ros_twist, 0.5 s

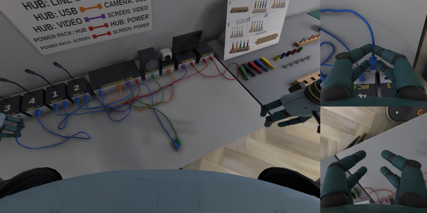R 289 -371 191, 1 0 -100, 0 100 0, 27, tips 18 -21 131, 19 22 131, -19 22 131, -19 -22 131. L 289 591 69, 0 -1 -100, -28 96 -1, 0, tips 16 2 130, 19 -8 130, -19 -13 130, -19 12 130. Base. Head 0 60. Camera 117 1 573, 50 0 -87, 0 -100 0

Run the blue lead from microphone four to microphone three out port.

right_twist: {linear: {x: 0.001, y: 0.001, z: 0.000}, angular: {x: 0.00, y: 0.00, z: 0.00}}
right_gripper: {position: 0.027}
right_thumb: {thumb_x: 0.000, thumb_y: 0.000, thumb_z: 0.000}
right_index: {index_x: 0.000, index_y: 0.000, index_z: 0.000}
right_middle: {middle_x: 0.000, middle_y: 0.000, middle_z: 0.000}
right_ring: {ring_x: 0.000, ring_y: 0.000, ring_z: 0.000}
left_twist: {linear: {x: 0.043, y: 0.060, z: -0.044}, angular: {x: 0.01, y: 0.00, z: 0.13}}
left_gripper: {position: 0.000}
left_thumb: {thumb_x: 0.000, thumb_y: 0.000, thumb_z: 0.000}
left_index: {index_x: 0.000, index_y: 0.000, index_z: 0.000}
left_middle: {middle_x: 0.000, middle_y: 0.000, middle_z: 0.000}
left_ring: {ring_x: 0.000, ring_y: 0.000, ring_z: 0.000}
cmd_vel: {linear: {x: 0.000, y: 0.000}, angular: {z: 0.000}}
head: {pan: 0.00, tilt: 0.00}
